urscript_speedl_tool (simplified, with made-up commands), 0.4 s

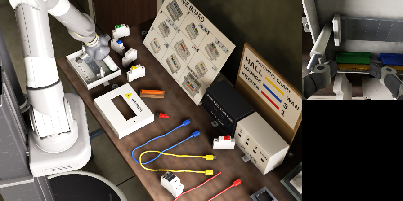R -176 1478 1364, 30 93 21, -54 -1 84, 49, tips 0 -37 175, 30 96 176, 0 35 177, -30 96 176. Camera 1521, 0 79 62, 100 0 0

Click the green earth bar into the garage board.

speedl(in_tool([0.007, -0.001, 0.017, 0.00, 0.00, 0.00]), a=5)
rq_move(199)
set_thumb([0.000, -0.008, 0.006])
set_index([0.000, 0.000, 0.000])
set_middle([0.000, 0.013, 0.010])
set_ring([0.000, 0.000, 0.000])
